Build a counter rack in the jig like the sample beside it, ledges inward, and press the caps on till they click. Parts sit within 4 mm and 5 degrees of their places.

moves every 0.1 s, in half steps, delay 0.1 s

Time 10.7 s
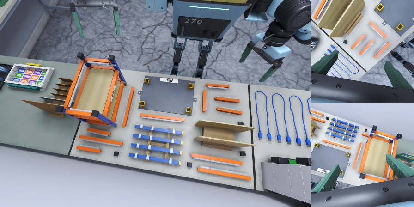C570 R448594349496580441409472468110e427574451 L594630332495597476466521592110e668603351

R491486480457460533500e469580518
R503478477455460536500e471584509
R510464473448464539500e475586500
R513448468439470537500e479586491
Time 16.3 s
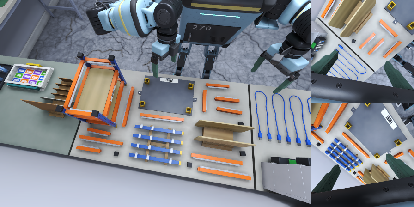C570 R506630336496597476564521574110e442604381 L605630318496597476466521592110e678604339

B524527500
B520522500
B514515500
B507508500
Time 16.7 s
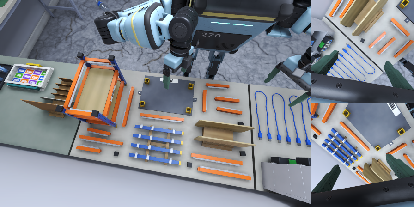C570 R516630324495597477564521574110e452604368 L615630306495597476466521592110e688604326

hold
hold
hold
hold
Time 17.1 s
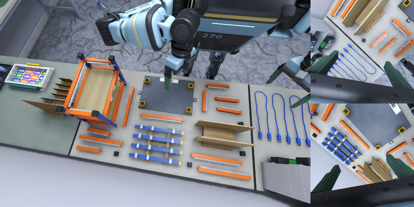C570 R516629323496597476564521574110e454604366 L615629306495597476466521592110e689604324

hold
hold
R500500500
L498500500
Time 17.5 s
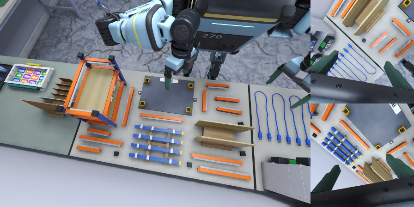C570 R517629323496597476564521574110e454604366 L615630305496597476466521592110e689604324

hold
R500500500500500500460
R496512491501514496460e496494507
R492528475502534491460e494496508
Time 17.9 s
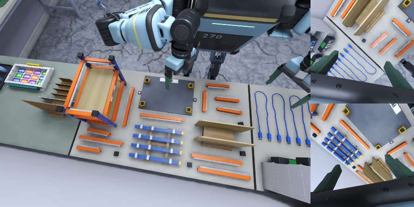C570 R517630322496597476565521574097e454604366 L615630305496597476466521592110e689604324

R487544462503552487460e498510500
R482558453504566485460e501524494
R481564447504572485473e505526488
R481562447504574485500
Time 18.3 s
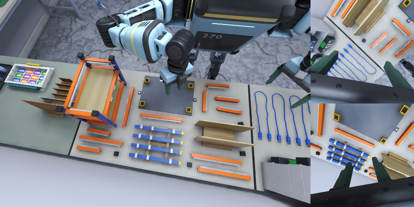C570 R513640314496598481591511541040e453605366 L615630305496597476466521592110e689604324

R481560449504574485500
R481564449505574486500
R481564447503574489500
R481562449503572489500
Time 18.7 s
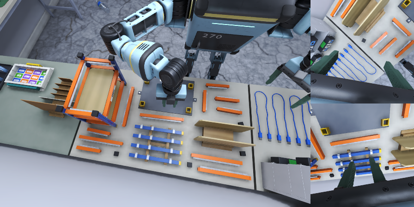C570 R509654303497599486599501486034e455612363 L615630305496597476466521592110e689604324

R481560449505574488500
R481562447506576490500
R481562447506574492500
R481562449504574493500
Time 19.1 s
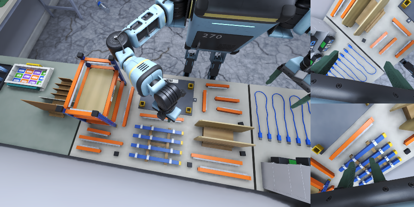C570 R505668292498600492577496436034e459619358 L615630305496597476466521592110e689604324

R481562449505574495500e531524474
R479562449505574495500e534520471
R481562447505576495500
R481560449505574497500
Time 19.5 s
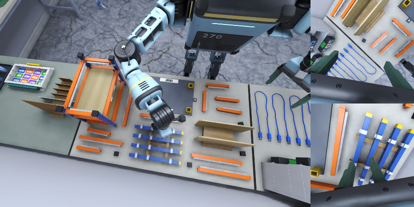C570 R500681280499600497530497405034e466624352 L615630305496597476466521592110e689604324

R485552454506564499500
R487542464504550499500
R493524479502530500500
R496508493500512500500
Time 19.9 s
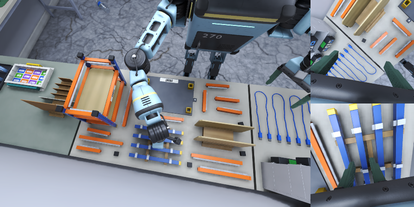C570 R497692272500600501487501401034e476629346 L615630305496597476466521592110e689604324

R500500498
hold
hold
R500518500
R500542502
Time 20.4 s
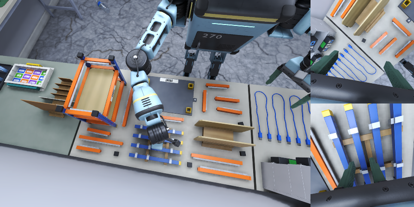C570 R497692271500600501485501401034e477630345 L615630305495597476466521592110e689604324

R501556504
R500556502
R500538500499500502500
hold
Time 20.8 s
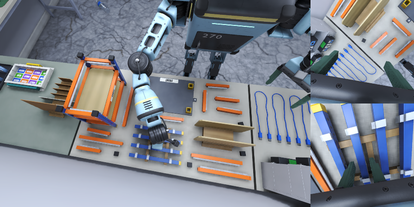C570 R497702272500600501485501401034e479635345 L615630305496597476466521592110e689604324

R500500500500500500500
hold
R500500500500500500466 L500500500500500500460
L500500500500500500460
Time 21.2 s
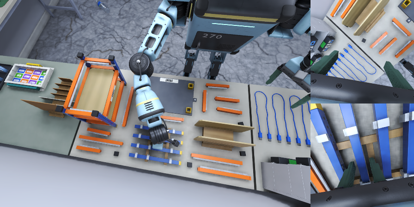C570 R497704272499600501485501401034e480636345 L615630305495597476466521592110e689604324

L500500500500500500460
hold
hold
hold
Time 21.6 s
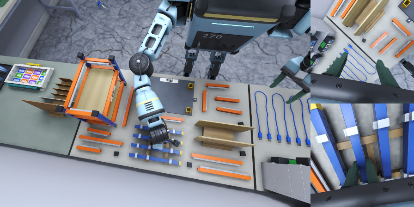C570 R497704272499600501485500401017e480636345 L615630305495597476466521592064e689604324

hold
R500476502500498500500
R503442503500494498500
R511418512497474495500
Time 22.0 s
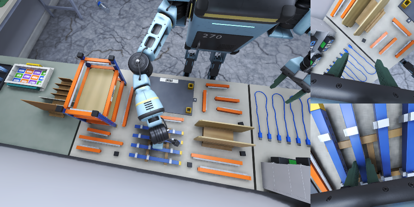C570 R497701272499600501486500401017e479635345 L615630305496597476466521592064e689604324

R523414525494448493500
R529418534492432492500
R532422538489424490500
R534426539487422491500
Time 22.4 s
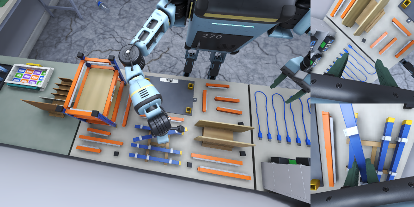C570 R502683277505600496525495403017e470628349 L615630305495597476466521592064e689604324

R534428539486424491500
R534426537484424492500
R532428538484424494500
R532426540480424495500 L483488496506510507500e498488500
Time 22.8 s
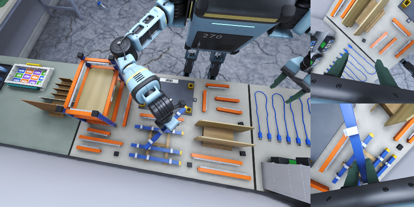C570 R510667286515598491573483434017e462623356 L615630305495597476466521592064e689604324

R534426539478426495500e479474522 L458472488517524519500e490482494
R532426538477426497500 L434454481524538529500e474492486
R531426536475426498500 L418444477526546539500e461504476
R532430538473426498500 L409440475525550545500
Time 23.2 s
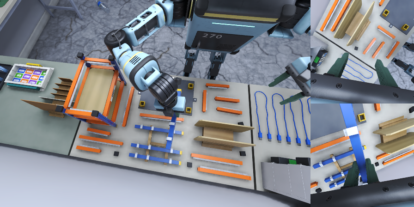C570 R517652294524596486596474487017e458618360 L605622302477597492484505599064e686601323

R532426538471428499500 L409434473522550550500
R534426539469430499500 L409430475517548553500
R534426539467430502500 L411432474514544558500
R532426540466430502500 L411434474513540561500
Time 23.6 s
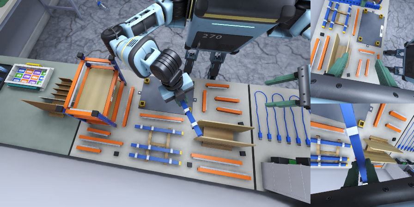C570 R524636302534592481587477544017e455615363 L585608297445581521522490597064e674605316

R532426538464432503500 L410436477509536562500
R528434532468440504500e497480505 L413458488504528550500
R521450528474452504500 L421490507501516531500
R514468517484470502500 L433516520502506516500
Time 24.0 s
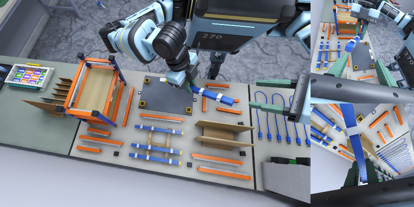C570 R530621310541588477556495582017e454611364 L566597293426553541547498588064e658611311

L445528526
L467522518
L488508509
hold
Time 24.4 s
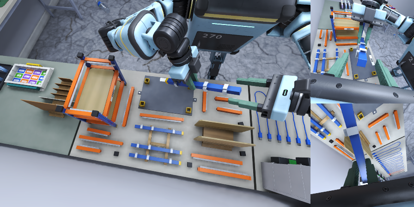C570 R532619311543587477549499587017e455609364 L557601297424549542548500587064e652616310

L500500500
L500500500498500500460
L496500501498500500460
L492498500500500500460
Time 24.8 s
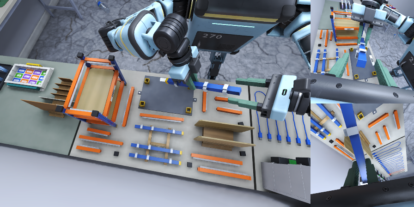C570 R532619311543587477549499587017e455610364 L556601297424549542548501588055e652616310

L492498500500500500460
L496500501500498500467
hold
hold
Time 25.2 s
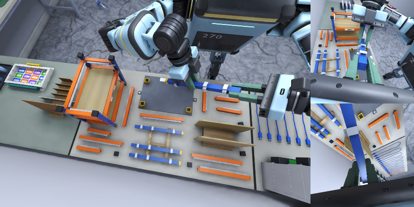C570 R531619311543587477549499587017e455610364 L555601297423549541548500588018e651616310

hold
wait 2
R500500500498500499521
hold
hold
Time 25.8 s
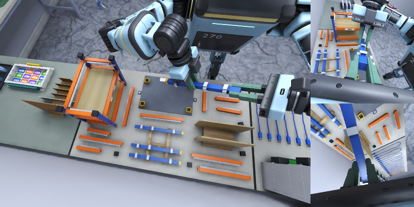C570 R532619311543587476548500587026e455610364 L555601297424550541548500588018e651616310

hold
R497490503
R482462511
R466450514506508501500 L498502509499500496500
